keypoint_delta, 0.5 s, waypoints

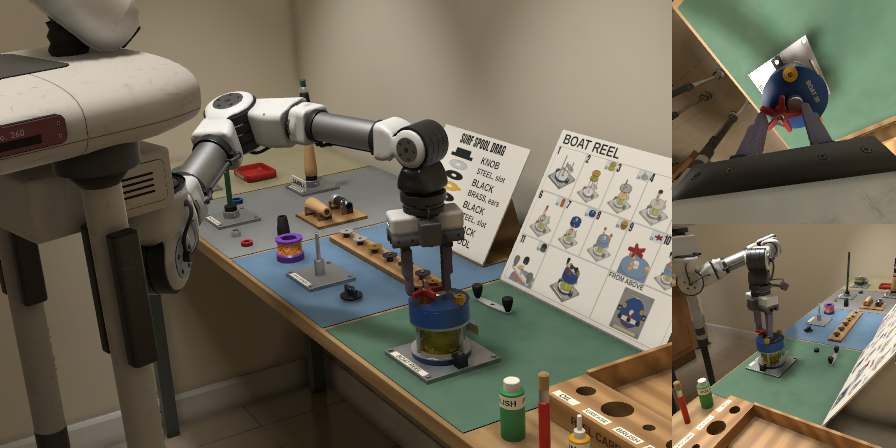R 95 612 1526, 0 100 0, 99 0 15, 47. Camera 744, -2 31 95, 100 8 0

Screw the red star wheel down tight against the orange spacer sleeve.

R498500496529500554471500447
